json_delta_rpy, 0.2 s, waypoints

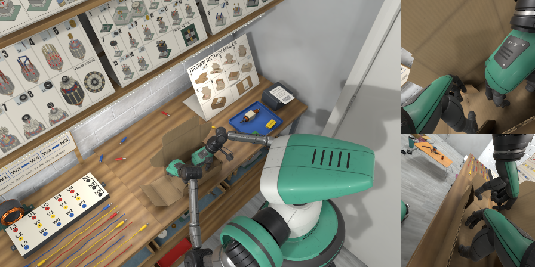R 497 -29 18, 2 0 -100, 21 98 1, 46, tips 15 16 125, 23 78 125, 7 78 125, -10 40 67, -21 39 59. L 533 72 58, 7 -1 -100, -99 10 -7, 30, tips 16 -15 110, 16 -77 110, 6 -44 74, -10 -40 66, -22 -39 59. Base. Camera -110 576 1410, 44 -43 -79, -69 -73 1

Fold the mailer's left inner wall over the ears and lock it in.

{"right": {"position": {"x": -0.3, "y": -1.6, "z": -8.2}, "rotation": {"roll": 0.5, "pitch": 0.2, "yaw": 0.0}, "grip": 0.50, "thumb": {"thumb_x": -0.9, "thumb_y": -1.3, "thumb_z": -0.2}, "index": {"index_x": 0.0, "index_y": 0.1, "index_z": 0.0}, "middle": {"middle_x": 0.0, "middle_y": 0.3, "middle_z": 0.0}, "ring": {"ring_x": 0.0, "ring_y": -0.1, "ring_z": 0.5}, "little": {"little_x": 0.1, "little_y": 0.0, "little_z": 0.1}}, "left": {"position": {"x": -0.8, "y": 5.0, "z": -1.4}, "rotation": {"roll": 0.0, "pitch": 0.1, "yaw": 0.0}, "grip": 0.19, "thumb": {"thumb_x": 0.5, "thumb_y": -8.6, "thumb_z": -3.3}, "index": {"index_x": 0.5, "index_y": 5.5, "index_z": -2.1}, "middle": {"middle_x": 0.0, "middle_y": 0.0, "middle_z": 0.1}, "ring": {"ring_x": 0.0, "ring_y": -0.1, "ring_z": 0.0}, "little": {"little_x": 0.1, "little_y": 0.0, "little_z": 0.0}}}
